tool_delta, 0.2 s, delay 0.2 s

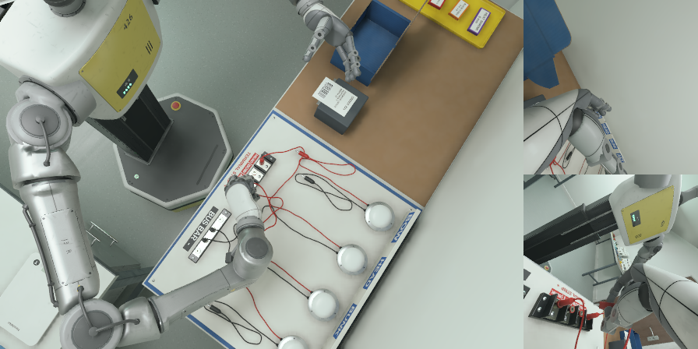R -18 962 168, 30 81 50, -57 -27 78, 0, tips 18 39 122, 21 61 124, 7 49 68, -11 47 60. L 172 765 414, -13 -9 -99, -92 -35 16, 104, tips 9 10 133, 25 -112 135, 6 -113 135, -11 -113 131. Base. Camera 1093, 2 98 20, 100 -2 0

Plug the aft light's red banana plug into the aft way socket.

R514516544495478472500t501511495i500489494m500500500r500500500 L500500500 B500500500
